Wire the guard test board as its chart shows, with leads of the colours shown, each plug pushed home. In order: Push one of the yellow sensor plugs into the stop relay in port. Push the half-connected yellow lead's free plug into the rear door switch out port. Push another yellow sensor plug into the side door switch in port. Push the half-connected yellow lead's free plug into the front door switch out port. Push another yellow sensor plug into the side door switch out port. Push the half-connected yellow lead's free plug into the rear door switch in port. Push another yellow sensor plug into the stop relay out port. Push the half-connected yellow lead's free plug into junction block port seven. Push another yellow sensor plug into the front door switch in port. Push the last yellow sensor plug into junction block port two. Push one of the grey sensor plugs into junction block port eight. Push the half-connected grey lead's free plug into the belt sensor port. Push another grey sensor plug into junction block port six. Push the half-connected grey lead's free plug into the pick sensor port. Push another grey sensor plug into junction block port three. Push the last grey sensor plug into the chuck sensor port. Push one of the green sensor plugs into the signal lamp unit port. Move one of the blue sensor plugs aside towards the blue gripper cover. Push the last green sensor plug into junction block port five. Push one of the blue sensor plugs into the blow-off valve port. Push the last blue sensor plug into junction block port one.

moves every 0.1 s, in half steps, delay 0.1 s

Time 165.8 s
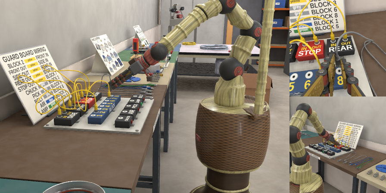C515 R458590634422560515521504598012e594490656

R503514504
R504510502
R504508502
R502508501
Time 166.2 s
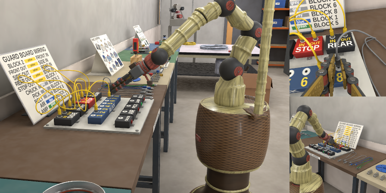C515 R459595634421560515521504598012e593493656

R501510503
hold
hold
hold
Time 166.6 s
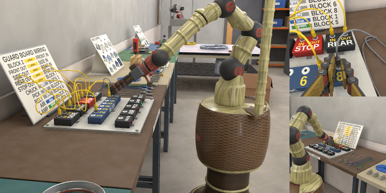C515 R459596634421559515521504598012e593494656

hold
hold
hold
hold
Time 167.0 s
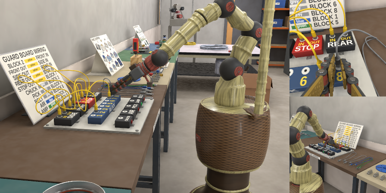C515 R459596634421559515521504598012e593494656

hold
hold
R504512502
R504520502
